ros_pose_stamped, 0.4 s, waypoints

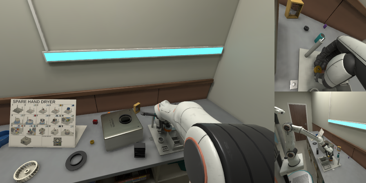R 563 -157 46, -1 -1 -100, 86 -50 0, 18, tips 16 44 176, 34 83 178, 8 83 178, -15 61 79, -32 60 72. Base. Camera 29 134 649, 86 -21 -47, -24 -97 0
pose: {position: {x: 0.5627, y: -0.1565, z: 0.0464}, orientation: {x: 0.867, y: 0.499, z: -0.006, w: 0.003}}
gripper: {position: 0.0177}
thumb: {thumb_x: 0.0160, thumb_y: 0.0440, thumb_z: 0.1759}
index: {index_x: 0.0344, index_y: 0.0830, index_z: 0.1779}
middle: {middle_x: 0.0075, middle_y: 0.0830, middle_z: 0.1781}
ring: {ring_x: -0.0149, ring_y: 0.0614, ring_z: 0.0792}
little: {little_x: -0.0318, little_y: 0.0600, little_z: 0.0721}
base: {forward: 0.0000, left: 0.0000, turn_left: 0.000}

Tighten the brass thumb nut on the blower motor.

pose: {position: {x: 0.5632, y: -0.1546, z: 0.0464}, orientation: {x: 0.867, y: 0.499, z: -0.006, w: 0.001}}
gripper: {position: 0.0309}
thumb: {thumb_x: 0.0202, thumb_y: 0.0395, thumb_z: 0.1759}
index: {index_x: 0.0344, index_y: 0.0900, index_z: 0.1779}
middle: {middle_x: 0.0085, middle_y: 0.0933, middle_z: 0.1769}
ring: {ring_x: -0.0148, ring_y: 0.0600, ring_z: 0.0857}
little: {little_x: -0.0306, little_y: 0.0571, little_z: 0.0779}
base: {forward: 0.0000, left: 0.0001, turn_left: 0.000}
